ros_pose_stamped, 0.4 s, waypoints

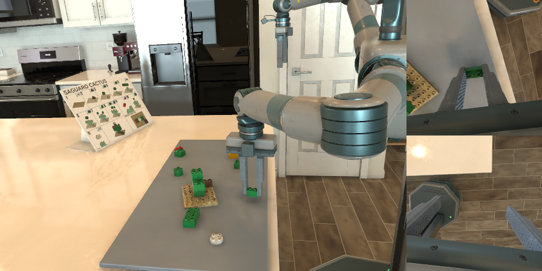R 447 -402 278, 0 0 -100, 0 -100 0, 128. L 404 413 48, 0 -1 -100, -100 2 0, 30. Base. Camera 199 1246 537, 36 -87 -35, -93 -36 -7
right_pose: {position: {x: 0.4469, y: -0.4025, z: 0.2775}, orientation: {x: -1.000, y: 0.000, z: 0.001, w: 0.000}}
right_gripper: {position: 0.1280}
left_pose: {position: {x: 0.4044, y: 0.4130, z: 0.0483}, orientation: {x: 0.700, y: -0.714, z: 0.003, w: 0.004}}
left_gripper: {position: 0.0304}
base: {forward: 0.0000, left: 0.0000, turn_left: 0.000}

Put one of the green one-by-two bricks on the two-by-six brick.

right_pose: {position: {x: 0.4473, y: -0.4027, z: 0.2769}, orientation: {x: -1.000, y: 0.000, z: 0.001, w: 0.001}}
left_pose: {position: {x: 0.4950, y: 0.4438, z: 0.1048}, orientation: {x: 0.790, y: -0.613, z: 0.000, w: 0.000}}
left_gripper: {position: 0.0004}
